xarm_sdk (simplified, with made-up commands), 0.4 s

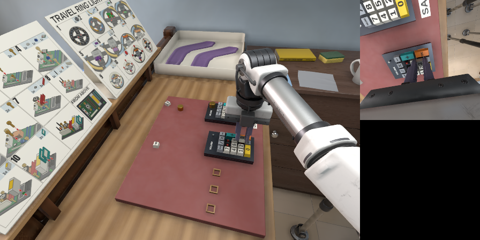R 575 21 939, -1 0 -100, -100 -2 1, 15. Camera 606 467 1387, 25 -70 -67, -96 -29 -6
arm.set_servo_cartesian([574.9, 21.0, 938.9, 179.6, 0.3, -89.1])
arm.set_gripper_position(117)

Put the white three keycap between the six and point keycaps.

arm.set_servo_cartesian([575.8, 21.9, 936.7, 179.6, 0.2, -88.9])
arm.set_gripper_position(0)
